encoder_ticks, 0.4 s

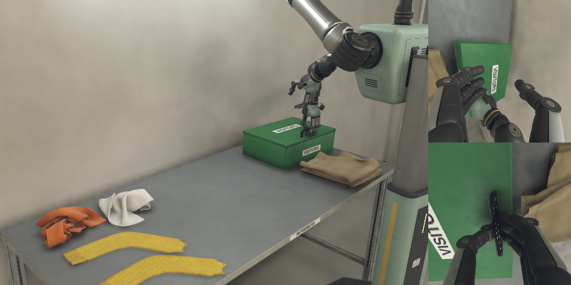R joints 92 10 -123 87 -57 3 -22, 519 -49 153, 0 0 -100, -99 -17 0, 0, tips 0 -8 144, 23 2 145, 0 7 147, -23 3 145. L joints 125 3 -127 139 -73 -27 52, 467 108 353, 64 10 -76, 75 15 65, 55, tips 0 37 145, 23 -35 146, 0 -35 146, -23 -35 147. Torso joints 906. Base. Camera -944 1444 814, 80 -50 -34, -53 -85 2
3092,2161,648,3032,1398,2087,1793,0,0,-8,144,23,2,145,0,7,147,-23,3,145,3468,2086,606,3628,1223,1742,2637,55,0,37,145,23,-35,146,0,-35,146,-23,-35,147,906,0,0,2048

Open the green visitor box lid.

3099,2162,651,3038,1393,2092,1790,0,0,2,139,23,-1,144,0,0,144,-23,0,144,3469,2085,606,3628,1222,1742,2638,55,0,38,145,23,-35,146,0,-35,146,-23,-35,147,906,0,0,2048
